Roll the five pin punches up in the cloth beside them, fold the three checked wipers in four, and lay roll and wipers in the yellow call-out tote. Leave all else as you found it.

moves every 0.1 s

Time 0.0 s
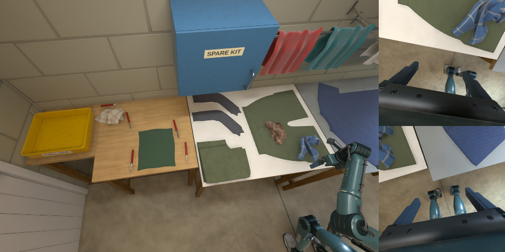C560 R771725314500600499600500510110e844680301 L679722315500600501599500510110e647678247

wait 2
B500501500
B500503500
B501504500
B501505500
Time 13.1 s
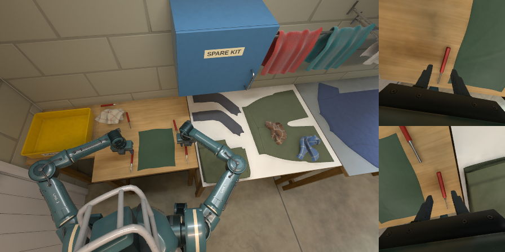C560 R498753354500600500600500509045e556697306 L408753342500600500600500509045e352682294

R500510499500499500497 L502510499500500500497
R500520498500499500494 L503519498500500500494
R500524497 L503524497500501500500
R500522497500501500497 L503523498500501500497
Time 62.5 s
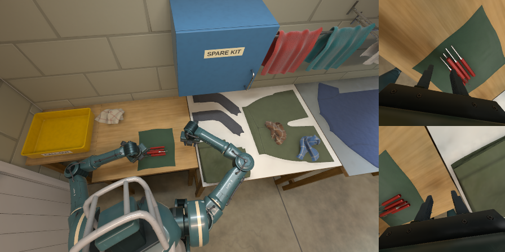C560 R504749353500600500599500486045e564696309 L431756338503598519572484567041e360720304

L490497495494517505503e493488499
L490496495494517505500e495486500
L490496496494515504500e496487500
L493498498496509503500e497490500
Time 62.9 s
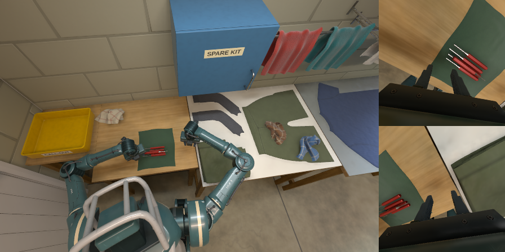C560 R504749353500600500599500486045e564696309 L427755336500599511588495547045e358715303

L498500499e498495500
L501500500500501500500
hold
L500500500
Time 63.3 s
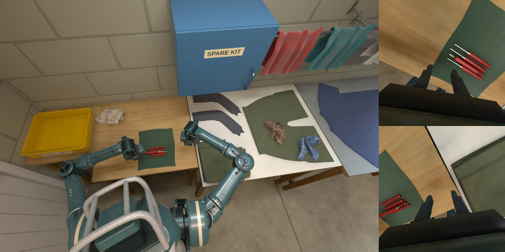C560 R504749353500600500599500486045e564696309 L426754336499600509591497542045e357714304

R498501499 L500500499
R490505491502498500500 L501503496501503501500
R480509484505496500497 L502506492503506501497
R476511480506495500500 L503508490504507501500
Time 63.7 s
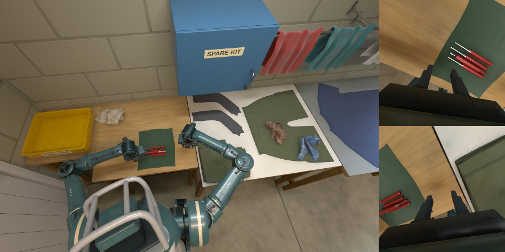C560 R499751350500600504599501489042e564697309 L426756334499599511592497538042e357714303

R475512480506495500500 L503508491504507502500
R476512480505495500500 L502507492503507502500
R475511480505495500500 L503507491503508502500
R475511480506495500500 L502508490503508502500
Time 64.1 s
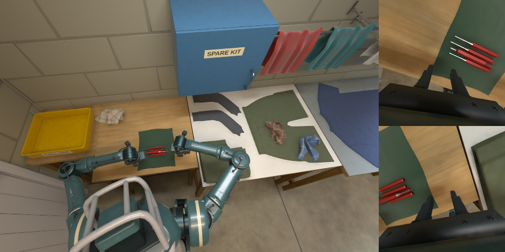C560 R488756341500599512600501497042e560698312 L428759330497599517596498527042e356716302

R475512479506495500497 L503508490504508502497
R475511480505495500500 L503508491504507501500
R475511480505495500497 L503507491503507501497
R476511480506495500500 L503507491503507502500
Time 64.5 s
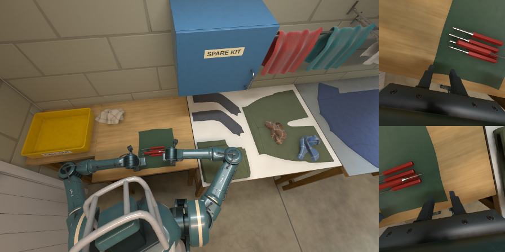C560 R477761332499598521600500505038e553701318 L429762326498597522599499516038e356717302

R477511481505495500500e478503512 L503507492503507502500
R485506488503497500500e486500508 L502504495502505501500
hold
R500500500
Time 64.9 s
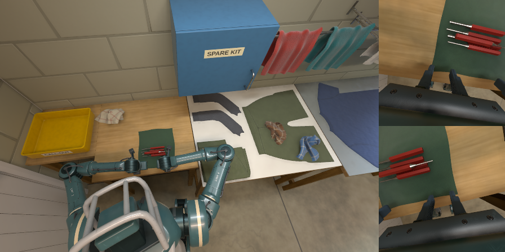C560 R471764327498597526600500509038e546701321 L430764323498597526600500509038e356718302

hold
hold
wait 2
L499501501
hold
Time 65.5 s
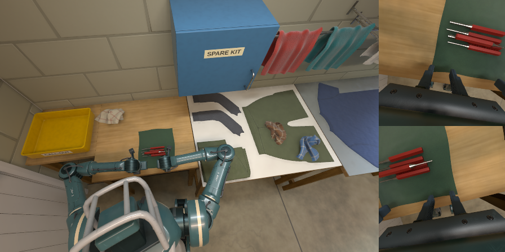C560 R471764327498597526600500509038e546701321 L429764324497597526600500509038e356718302

hold
hold
R502505500 L501505500
R504511501 L501511500
R506514501 L502513500
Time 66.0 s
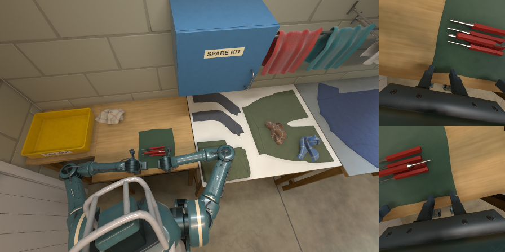C560 R472767327498597526600500509038e547703321 L430767324497597526600500509038e356719301

R505513501 L501512500
R503509501 L500509500
R501506501 L500506500
R500505500 L500504500
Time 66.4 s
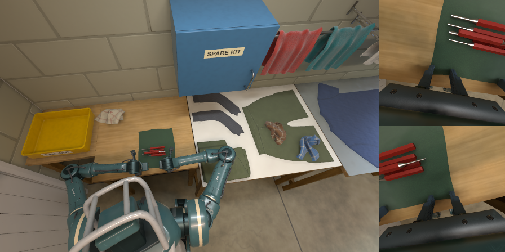C560 R473771328498597526600500509038e548705320 L430771324497597526600500509038e356722301

R500504500 L500504500
R500502500
hold
hold
R498502499500500500493 L502503500500500500492
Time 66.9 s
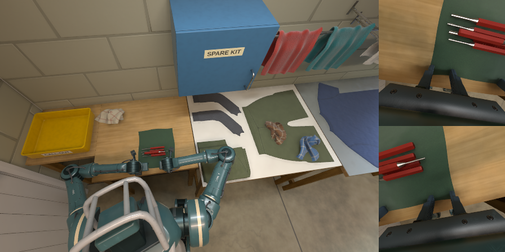C560 R473772328498597526600500509038e548705320 L430771324498597526600500509038e356722301

R497502499500500500490 L503503500500500500490
R496502500499500500490 L503503500499500500490
R497502500499500500490 L502503500499499501490
R496502500 L503503500
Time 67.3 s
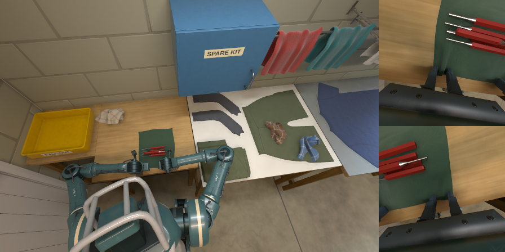C560 R472772328498597526600499509028e546706321 L431771324498597526600499509023e357722301

R496502499500500501490 L503503500500500501494
R496502499500500501494 L503503500
R497502500500500500492 L503503500499500500495
R497502500 L503503501
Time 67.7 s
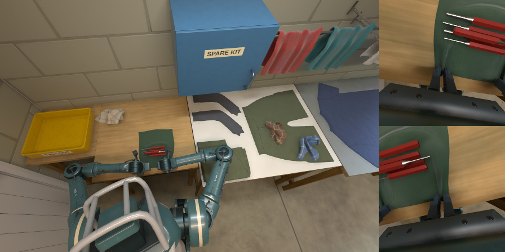C560 R470772327498596526600500510008e545706321 L433771324498597526600500510008e359723302

R497502500 L502503500
R497502500 L502503500
R497502500 L502503500
L502503500
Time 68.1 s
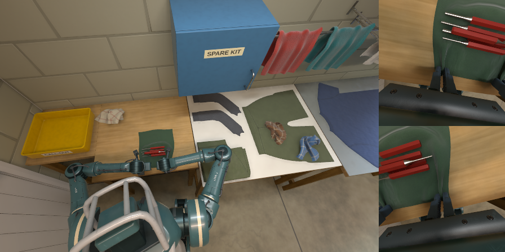C560 R469772327498596526600499509008e544706322 L434771324498597526600500510008e360723303

hold
hold
hold
R501497500499500500500 L499497501499500500500
R501491501497500500500 L498492501498500500500
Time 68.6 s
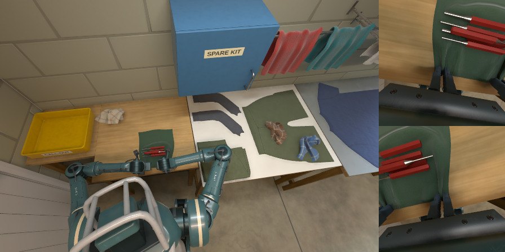C560 R469772327498597526600499509008e544706322 L434771324498597526600500510008e360722303

R501487503495500500500 L498487503496500500500e498490502
R500485505494500500500 L499485505493500499500e500488503
R500483509492500499500 L500484509491500499500
R499482513489500499500 L499482512490500499500
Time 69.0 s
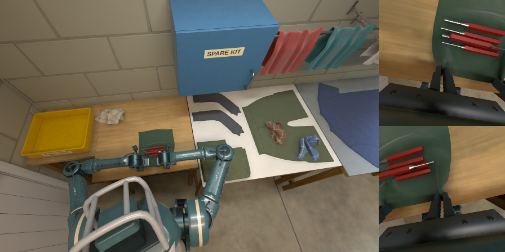C560 R469765330499599517600500509008e545702322 L433765326498599516600500510008e360718304

R498482517487500499500 L498481517488500499500
R497483521487500499500 L498483521486500498500
R497486525487500498500 L498486525486500498500
R497490526487500498500 L497489526487501499500e514486510
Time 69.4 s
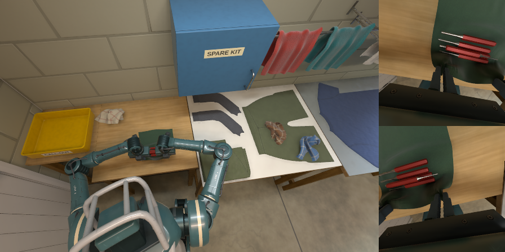C560 R468757339501600497600500509008e541700323 L432757335500600496600500510008e364714307

R497492527487500499500 L497492527488500499500e516482511
R498495524489500499500 L498495524489500499500e516487509
R499498515494500499500 L499497515494500499500e512495506
hold
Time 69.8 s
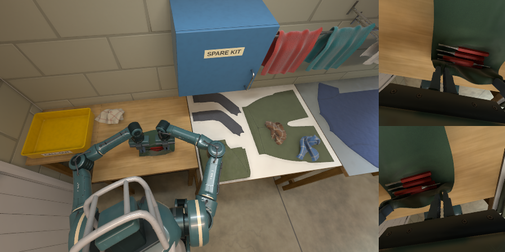C560 R467755348502598481600500509008e534700325 L432755345502598481600500509008e370709311

hold
hold
hold
hold
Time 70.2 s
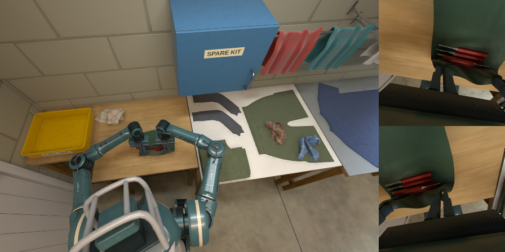C560 R468755348502598481600500509008e534700325 L432755345502598481600500509008e370709311

hold
R500500501
hold
hold
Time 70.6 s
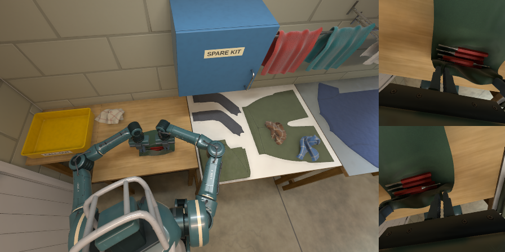C560 R468755349502598481600500509008e534700325 L431755345502598481600500509008e370709311

hold
R499497507497500500500 L499497506496500500500e506493503
R499495513494500500500 L498495513493500499500e512487506
R499497517493500499500 L498497518493500499500e515489506
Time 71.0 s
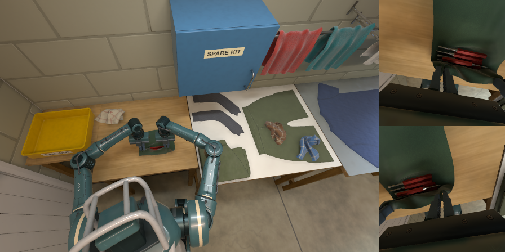C560 R467754352502597475600500509008e531700326 L431754349502597475600500509008e373706312

R499501518493500499500 L498501518494500499500e517496506
R498506518493500499500 L498505518494500499500e521501507
R498511518494500499500 L498509518493500499500
R498515517494499499500 L499514517493500500500
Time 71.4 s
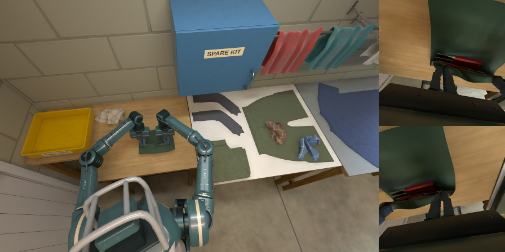C560 R467756360503594467600500509008e521702328 L430756356503594466600500509008e382706315

R499517514494499499500 L499516515494500500500
R499511508496500500500 L499511509
hold
L500500500500500500500
